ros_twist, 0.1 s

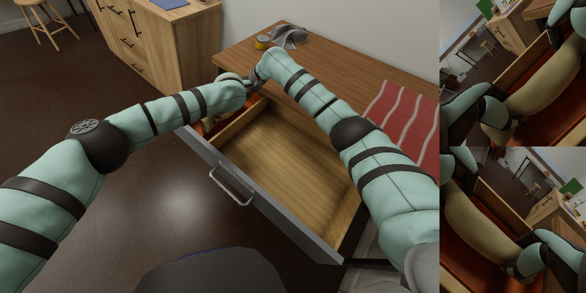R 680 -214 58, -13 -1 -99, 82 56 -12, 13, tips 12 27 105, 18 52 105, 3 54 106. L 598 -95 58, -6 -12 -99, -82 -56 12, 10, tips 12 -30 105, 18 -52 105, 4 -53 105. Base. Head -12 43. Camera 205 -18 522, 52 -15 -84, -19 -98 5

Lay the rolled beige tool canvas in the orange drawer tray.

right_twist: {linear: {x: -0.050, y: -0.033, z: 0.037}, angular: {x: -0.18, y: 0.28, z: 0.00}}
right_gripper: {position: 0.009}
right_thumb: {thumb_x: 0.000, thumb_y: 0.000, thumb_z: 0.000}
right_index: {index_x: 0.000, index_y: 0.000, index_z: 0.000}
right_middle: {middle_x: 0.000, middle_y: 0.000, middle_z: 0.000}
left_twist: {linear: {x: -0.045, y: -0.032, z: 0.036}, angular: {x: -0.19, y: 0.24, z: 0.00}}
left_gripper: {position: 0.008}
left_thumb: {thumb_x: 0.000, thumb_y: 0.000, thumb_z: 0.000}
left_index: {index_x: 0.000, index_y: 0.000, index_z: 0.000}
left_middle: {middle_x: 0.000, middle_y: 0.000, middle_z: 0.000}
cmd_vel: {linear: {x: 0.000, y: 0.000}, angular: {z: 0.00}}
head: {pan: 0.00, tilt: 0.00}
